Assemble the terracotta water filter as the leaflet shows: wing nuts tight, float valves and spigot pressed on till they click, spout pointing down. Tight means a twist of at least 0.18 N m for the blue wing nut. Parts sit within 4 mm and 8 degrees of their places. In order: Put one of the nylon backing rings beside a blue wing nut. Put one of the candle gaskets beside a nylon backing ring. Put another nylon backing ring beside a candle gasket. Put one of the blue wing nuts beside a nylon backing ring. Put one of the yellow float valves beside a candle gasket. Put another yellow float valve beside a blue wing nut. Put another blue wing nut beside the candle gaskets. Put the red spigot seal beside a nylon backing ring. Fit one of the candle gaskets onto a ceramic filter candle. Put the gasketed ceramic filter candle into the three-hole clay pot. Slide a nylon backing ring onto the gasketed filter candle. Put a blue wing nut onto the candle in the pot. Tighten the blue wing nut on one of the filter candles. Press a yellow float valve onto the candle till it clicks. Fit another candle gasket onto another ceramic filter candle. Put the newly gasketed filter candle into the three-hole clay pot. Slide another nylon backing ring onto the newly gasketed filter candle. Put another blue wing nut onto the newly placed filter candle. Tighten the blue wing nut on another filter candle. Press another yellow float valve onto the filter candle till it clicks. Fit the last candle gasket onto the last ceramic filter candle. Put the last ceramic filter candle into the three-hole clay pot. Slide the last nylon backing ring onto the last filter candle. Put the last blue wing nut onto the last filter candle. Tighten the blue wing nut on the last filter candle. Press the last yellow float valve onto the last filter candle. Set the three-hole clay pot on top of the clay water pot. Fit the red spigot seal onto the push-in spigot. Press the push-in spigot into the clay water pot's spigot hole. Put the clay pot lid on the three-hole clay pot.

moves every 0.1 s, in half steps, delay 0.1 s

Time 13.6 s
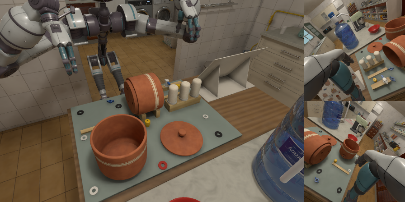C540 R410589422499600501547501412119t521486652i530630654m506630655e308604448 L547576489500600500453500588119t521514652i530370654m506370654e577603580

hold
B505501499
B518505495
B533509491
B545511488
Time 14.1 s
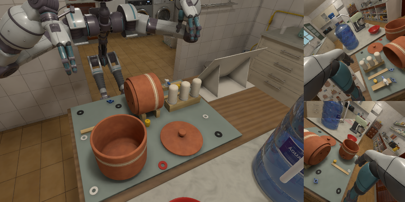C540 R410588420500600500546500411119t521486652i530630654m506630655e309604446 L548575486500600499453501589119t521514652i530370654m506370654e579603577

B547512488
B540510489
B525507493
hold
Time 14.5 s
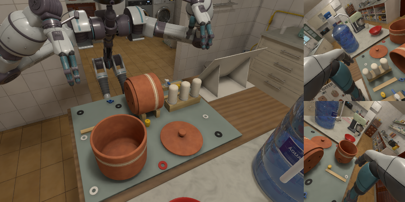C540 R419590404499600501544502410119t521486652i530630654m506630655e316605436 L559578465499600501456499590119t521514652i530370654m506370654e590603558

hold
hold
hold
hold
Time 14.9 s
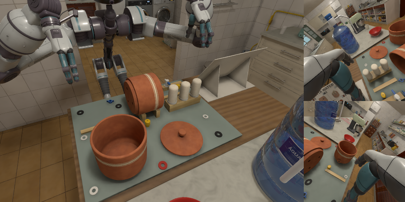C540 R418588406500600500543500410119t521486652i530630654m506630655e317604435 L558576467500600500456500590119t521514652i530370654m506370654e592603555

hold
hold
hold
hold
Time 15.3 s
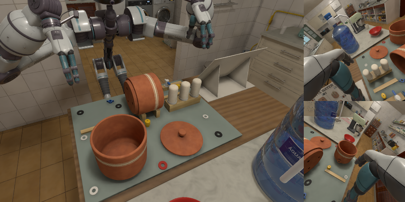C540 R418589405499600501543501410119t521486652i530630654m506630655e317605435 L558576466500600500456500590119t521514652i530370654m506370654e592603555

hold
E500501
E502513
E506532
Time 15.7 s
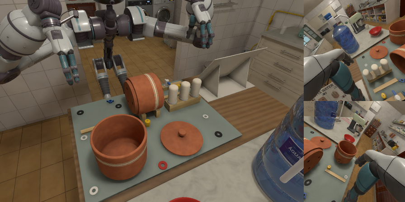C540 R418589405499600501543501410119t521486652i530630654m506630655e317604435 L558576466500600500456500590119t521514652i530370654m506370654e592603555

E509546
E508542
hold
hold
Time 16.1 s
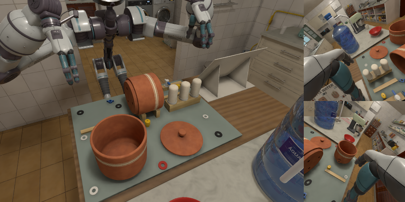C540 R418589405500600501543501410119t521486652i530630654m506630655e317604435 L558576466500600500456500590119t521514652i530370654m506370654e592603555

hold
hold
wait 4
R500502500e496496503 L500502500e500498504
Re492492507 Le500494509
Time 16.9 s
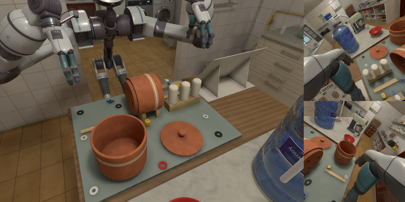C540 R418589405500600501543501410119t521486652i530630654m506630655e317604435 L558576466500600500457500590119t521514652i530370654m506370654e592603555

Re490488511 L500502500e499490515
Re487484514 Le499488517
Re484480515 Le499486521
R500504500e482478518 Le500484524
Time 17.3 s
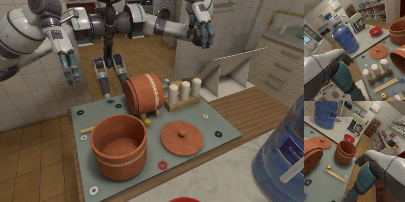C540 R418589405499600501543501410119t521486652i530630654m506630655e315602437 L558576466500600500456500590119t521514652i530370654m506370654e592602558

Re482474520 L500502500e498480528
Re479470521 Le497478530
Re481470522 Le499476530
Re482470520 Le497476530
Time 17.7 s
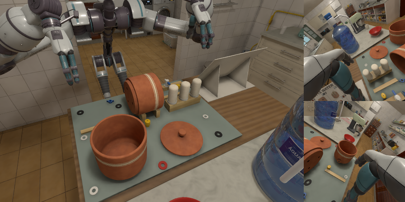C540 R418589405499600501543501410119t521486652i530630654m506630655e311597440 L558577466500600500456500590119t521514652i530370654m506370654e591598563

Re482468520 Le497474530
R501500498e483468521 Le495474529
Re483468521 L500500500e495472529
R500498500e484468519 Le496474527
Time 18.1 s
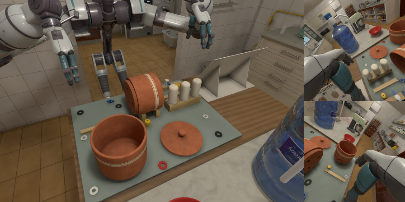C540 R419589405499600501543501410119t521486652i530630654m506630655e308591444 L558577466500600500457500590119t521514652i530370654m506370654e591592569

Re488474516 L500500500e497478521
R498498499e492482512 L500498500e497484516
Re494486508 Le498486510
R500498500 L500498500
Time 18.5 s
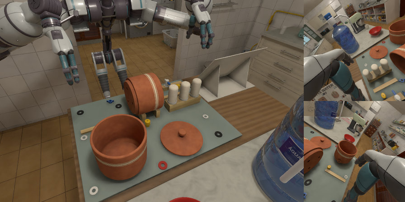C540 R418589405499600501543501410119t521486652i530630654m506630655e305585447 L558576466500600500457500590119t521514652i530370654m506370654e590588573

hold
hold
hold
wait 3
R502500501
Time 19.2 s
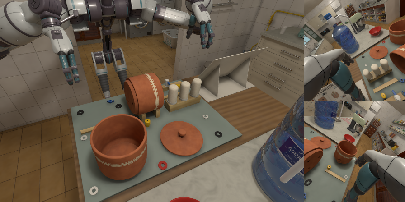C540 R418589405500600501543501410119t521486652i530630654m506630655e305584448 L558576466500600500457500590119t521514652i530370654m506370654e590587574

R505504504504500497500
R506506510506498496500e494496504
R509508513509498495500e494492504
R513508519511498492500e490490506
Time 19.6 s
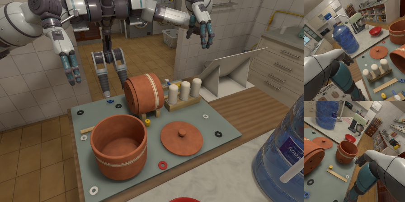C540 R419590406501600504544503410119t521486652i530630654m506630655e305584448 L558576466500600500457500590119t521514652i530370654m506370654e590587574

R516510523513498491500e491494505
R516512527516498490500e488492507
R519514531519498487500e487492509
R520512536523500484500e484488510
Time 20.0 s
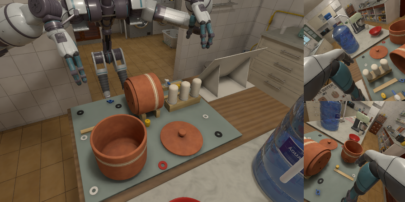C540 R423592412507599513545509411119t521486652i530630654m506630655e303583449 L558576466500600500457500590119t521514652i530370654m506370654e590587574

R522514542526500483500e484490510
R523510544528500482500e484488510
R523508549531502481500e482486514
R524508551536504480500e480486515
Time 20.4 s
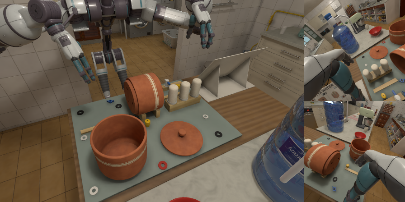C540 R428594421518593531547519414119t521486652i530630654m506630655e300580451 L558576466500600500457500590119t521514652i530370654m506370654e590587574

R523502553539506479500e479484517
R523498555543510479500e479486517 L500502500
R523490555546512478500e475482519
R523486555551514478500e475484519
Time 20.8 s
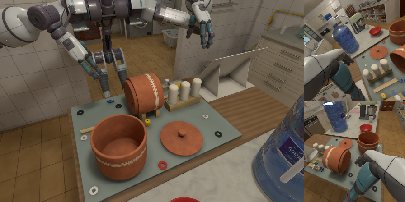C540 R434594433533578554546536419119t521486652i530630654m506630655e297577454 L558576466500600500457500590119t521514652i530370654m506370654e590587574

R521478550553518477500e474482523
R520472543558520476500e473482525
R519466535560524476500e472482527
R516460527564528477500e471482528
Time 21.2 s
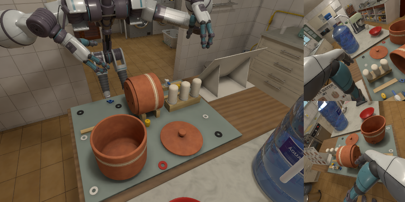C540 R439588444551547572544558431119t521486652i530630654m506630654e292574458 L558576466500600500457500590119t521514652i530370654m506370654e590587574

R513456515568530479500e471482528
R511452501570534478500e476480528
R507454486572536479500e472482531
R502454472576540481500e471480533
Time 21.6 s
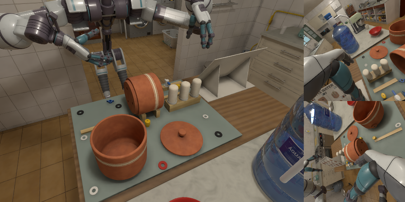C540 R442577446571503570541579455119t521486652i530630654m506630654e287570463 L558576466500600500457500590119t521514652i530370654m506370654e590587574

R495458455577542481500e473482534
R488466441579544482500e472486535
R480476426581546483500e472482535
R470488415583548484500e473482538
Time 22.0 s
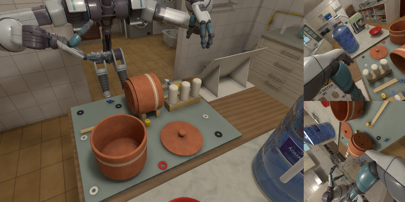C540 R442567435585463537543589490119t521486652i530630654m506630654e281567470 L558576466500600500457500590119t521514652i530370654m506370654e590587574

R459502405585550485500e472486540
R449518403586552486500e474484541
R438536402587552484500
R429546402587554484500
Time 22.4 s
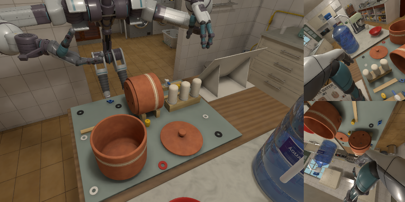C540 R433568413583449477555580525119t521486652i530630654m506630654e276564477 L558576466500600500457500590119t521514652i530370654m506370654e590587574

R429552407592556484500
R446534419592554479500
R476500440584550473500
R507466461572542470500
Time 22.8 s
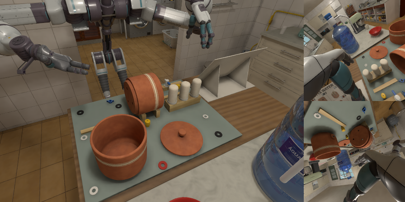C540 R419577392558473423577548542119t521486652i530630654m506630654e272561483 L558576466500600500457500590119t521514652i530370654m506370654e590587574

R525446481562534467500
R527440491558532466500e523504462 Le502500501
R516444494558532466500
R505444494567538461500
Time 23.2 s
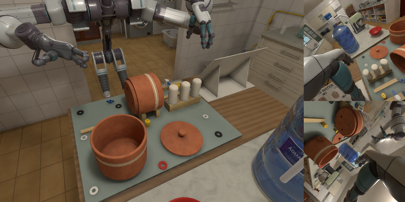C540 R421571387536499407592516535119t522486652i530630654m506630654e275562478 L558576466500600500457500590119t521514652i530370654m506370654e590586574

R495450496576544456500
R485476499571542463500
R474494503566540469500
R471496510563538470500
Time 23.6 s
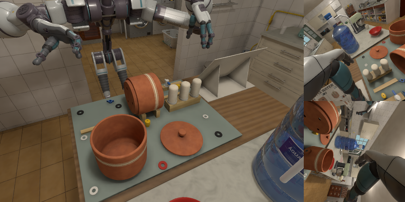C540 R419565386513540409598478505119t521486652i530630654m506630654e279561472 L558576466500600500456500590119t521514652i530370654m506370654e590586574

R471498519560538471500
R475502526557538474500e505486489
R478500532553536477500
R480498537550534479500
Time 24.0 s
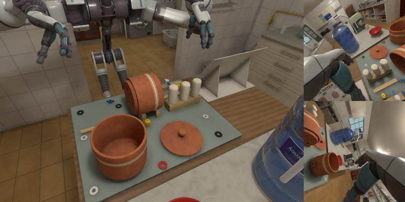C540 R412566391503573432588466467119t521486652i530630654m506630654e281560470 L558576466500600500457500590119t521514652i530370654m506370654e590586574

R480500542548532483500
R480498542544530486500
R482496542539530488500
R484496543536528490500
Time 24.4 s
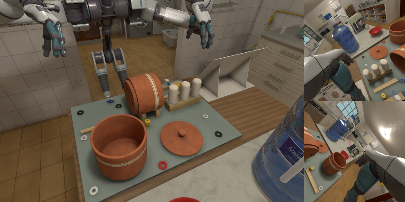C540 R408567401500591459573471438119t521486652i530630654m506630654e282558468 L558576466500600500457500590119t521514652i530370654m506370654e590586574

R485494541532526493500
R484494539531524495500e504486491
R485494537529522496500
R485492535523520498500
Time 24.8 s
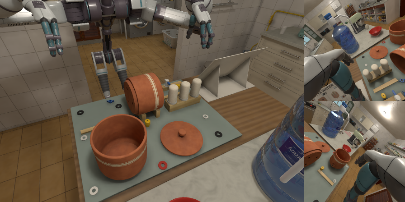C540 R405566411500598480558484420119t521486652i530630654m506630654e283556467 L558576466500600500457500590119t521514652i530370654m506370654e590586574

R487494532521518499500
R489494528516514499500
R492494523513512500500
R493496519513510500500
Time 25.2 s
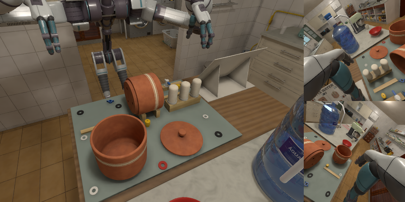C540 R402565418500600493548494412119t521486652i530630654m506630654e284554466 L558576466500600500457500590119t521514652i530370654m506370654e590586574

R495496515511508501500
R495498511506506501500
hold
hold
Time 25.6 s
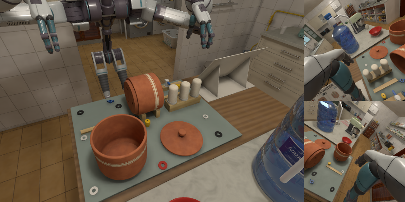C540 R401564421500600500543500410119t521486652i530630654m506630654e284554466 L558576466500600500457500590119t521514652i530370654m506370654e590586574

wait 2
Ri499500500m500492500
Ri496500500m500460493
Ri493500499m501433467
Ri493500499m502437445
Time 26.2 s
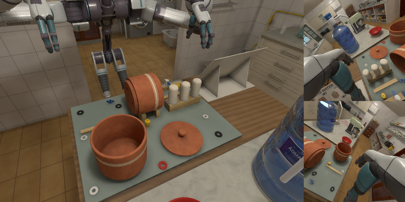C540 R401564421500600500543500410117t521486652i529630654m506618654e284554466 L558576466500600500457500590119t521514652i530370654m506370654e590586574

Rm504464452
Rm502489473
Rm500497491
Rm500499493
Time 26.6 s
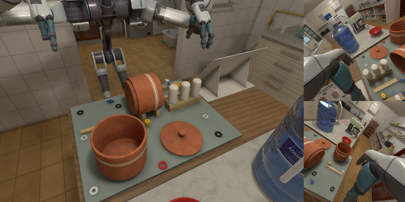C540 R401564421500600500543500410086t522486652i522629653m508555599e284554466 L558576466500600500457500590119t521514652i530370654m506370654e590586574

R501502498t500501500i500492502m500500495
R505512485501498498500t500505501i500488502
R510524465501494498500t500508501i500486501
R517542442502492501500t500510501i500488500
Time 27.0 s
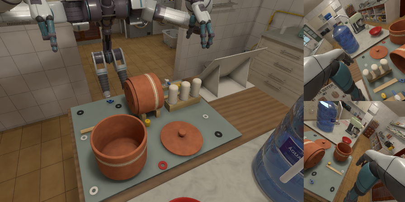C540 R401565420500600500543500410080t522488652i522623654m508554593e285554465 L558576466500600500457500590119t521514652i530370654m506370654e590586574

R523552424500490500500t500510500i500490500
R527560415501488498500t500511500i500490499e517512479
R528560414499488497500t500511500i500489494e519510478
R527558415499488497500t500511500i501489488
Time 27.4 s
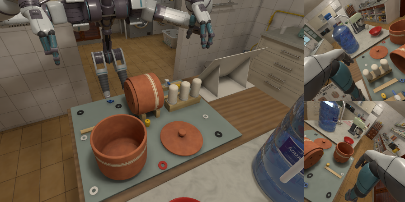C540 R406575406500600501550501413060t522501653i522608654m508554593e288556461 L558576466500600500456500590119t521514652i530370654m506370654e590586574

R528558418499486497500t500510497i502490484
R527560415499486497500t501511491i503491487
R528560414497488496500t502511483i502497492
R528560414496488498500t502509483i501497497
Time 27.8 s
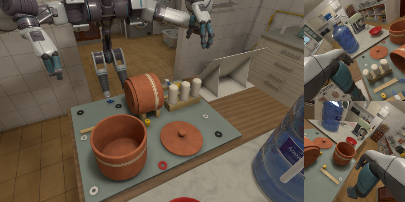C540 R411587389501600502558501418039t522514650i524593638m508554593e293560455 L558576466500600500456500590119t521514652i530370654m506370654e590587574

R529560416498488499500t501508488i500497499e539516465
R531560417499488497500t500504495e544516463
R531560417499488497500t500503499e543518465
R531562417498486499500
